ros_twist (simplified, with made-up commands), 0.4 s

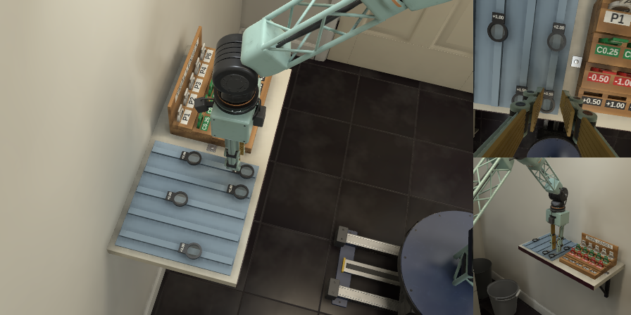R 870 141 57, -5 -1 -100, 1 -100 1, 34. Base. Camera 784 750 1146, 7 -48 -87, -97 -24 6

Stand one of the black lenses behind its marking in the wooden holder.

twist: {linear: {x: 0.006, y: 0.015, z: -0.024}, angular: {x: 0.00, y: 0.17, z: -0.04}}
gripper: {position: 0.034}
cmd_vel: {linear: {x: 0.000, y: 0.000}, angular: {z: 0.000}}
